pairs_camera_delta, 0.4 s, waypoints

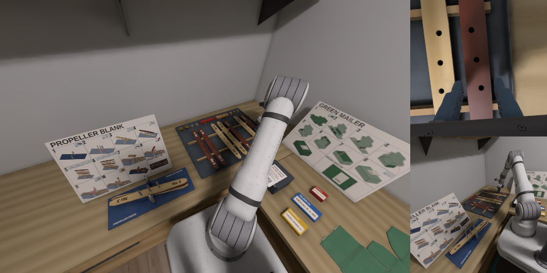R 364 -55 924, -11 53 84, 89 -32 32, 40. Base. Camera 660, 0 -70 -71

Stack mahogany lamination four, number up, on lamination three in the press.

position x=+0 y=+6 z=+6 | base forward=+0 left=+0 turn_left=+0.0
